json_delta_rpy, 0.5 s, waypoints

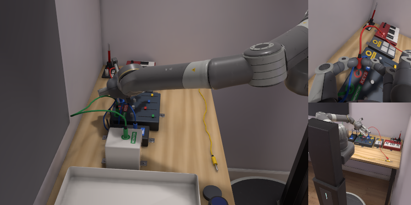R 762 61 916, 42 -70 -58, -81 -57 10, 6, tips 0 -16 158, 30 121 160, 0 13 160, -30 127 155. Base. Camera 436 1127 1564, 13 -83 -54, -98 -18 4

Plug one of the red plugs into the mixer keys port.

{"arm": {"position": {"x": 3.1, "y": -3.7, "z": -15.1}, "rotation": {"roll": 0.1, "pitch": 0.7, "yaw": 0.5}, "grip": 0.00, "thumb": {"thumb_x": 0.0, "thumb_y": 7.9, "thumb_z": -4.9}, "index": {"index_x": 0.0, "index_y": 4.9, "index_z": -4.6}, "middle": {"middle_x": 0.0, "middle_y": -11.6, "middle_z": -6.5}, "ring": {"ring_x": 0.0, "ring_y": -0.8, "ring_z": 0.0}}}
